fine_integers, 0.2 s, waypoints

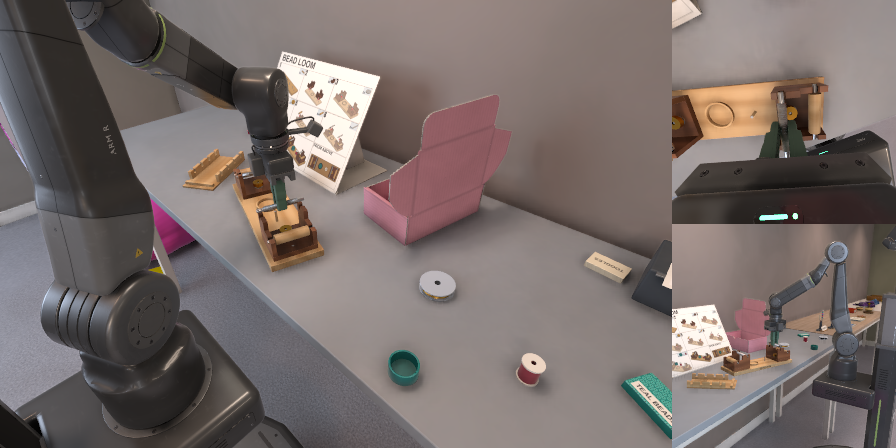R 403 103 106, 0 0 -100, -33 -94 0, 11. Base. Camera 54 -440 514, 55 59 -59, 72 -70 -3
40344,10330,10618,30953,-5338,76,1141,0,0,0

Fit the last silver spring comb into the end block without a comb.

40374,10271,10181,30954,-5337,73,757,4,5,1
